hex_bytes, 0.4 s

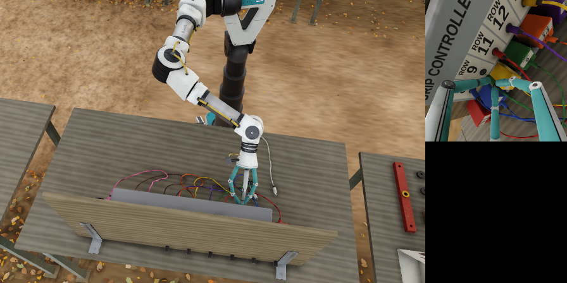R 170 1188 473, -8 71 -70, 7 70 71, 11, tips 0 -20 200, 7 2 196, -8 2 198. Base. Camera 1426, 5 85 53, 100 -5 0

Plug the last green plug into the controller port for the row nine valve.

80678B8647F17EC817F3C800800800800800800800800800800800800
